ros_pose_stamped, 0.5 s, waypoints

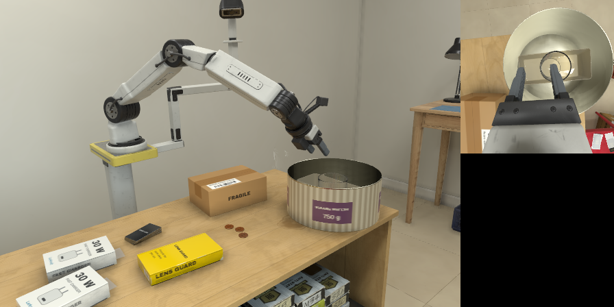R 662 341 1053, 4 66 -75, 100 1 6, 41. Camera 1292 -418 1339, -78 56 -28, 60 80 -5
pose: {position: {x: 0.6625, y: 0.3410, z: 1.0534}, orientation: {x: -0.651, y: -0.671, z: -0.269, w: 0.230}}
gripper: {position: 0.0413}

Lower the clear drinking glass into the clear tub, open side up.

pose: {position: {x: 0.6277, y: 0.2927, z: 1.1238}, orientation: {x: -0.651, y: -0.672, z: -0.269, w: 0.230}}
gripper: {position: 0.0680}
